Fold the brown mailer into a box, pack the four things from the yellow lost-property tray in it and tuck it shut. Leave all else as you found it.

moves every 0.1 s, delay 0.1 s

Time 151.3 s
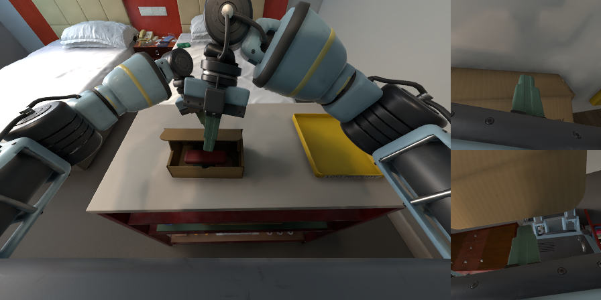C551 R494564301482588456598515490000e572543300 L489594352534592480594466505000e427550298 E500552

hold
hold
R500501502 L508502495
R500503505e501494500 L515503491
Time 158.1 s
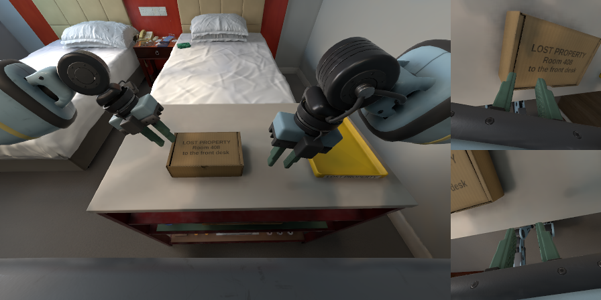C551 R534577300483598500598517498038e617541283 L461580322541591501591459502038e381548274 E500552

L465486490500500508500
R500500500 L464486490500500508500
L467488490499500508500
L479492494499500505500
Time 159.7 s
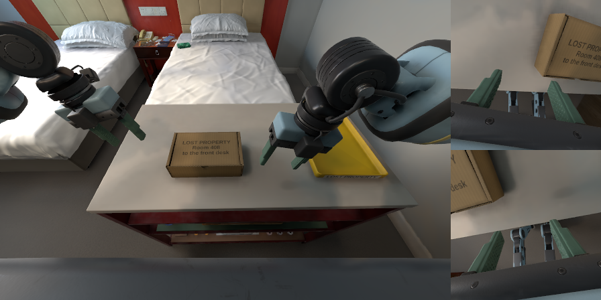C551 R534577301483598500598517498070e617541283 L441573316526596501596474502071e373542265 E500552

done
